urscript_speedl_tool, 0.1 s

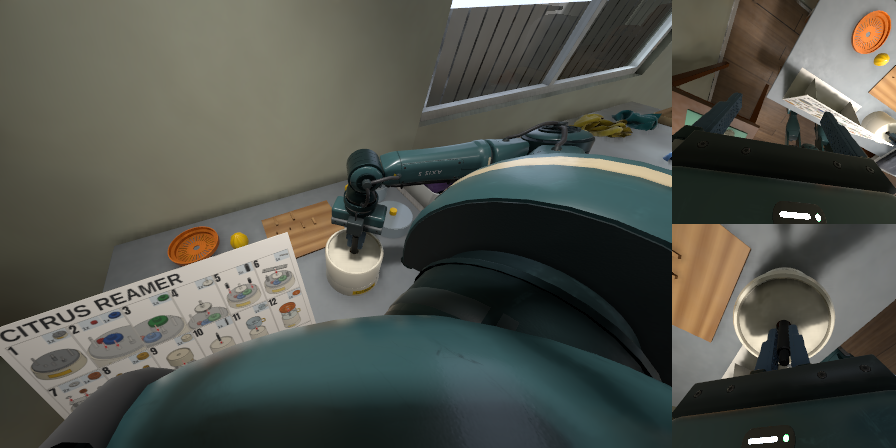R 48 444 339, -1 100 -1, 96 1 -29, 15. L -552 131 65, 0 100 0, 74 0 67, 110. Base. Head -42 48. Camera 1383, 0 74 67, 100 0 0

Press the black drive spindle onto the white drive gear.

speedl(in_tool([-0.007, -0.006, -0.050, 0.00, 0.00, 0.00]), a=5) # right
rq_move(254) # right
speedl(in_tool([0.000, 0.000, 0.000, 0.00, 0.00, 0.00]), a=5) # left
rq_move(0) # left
set_base([0.000, 0.000, 0.00])
set_head([0.00, 0.00])
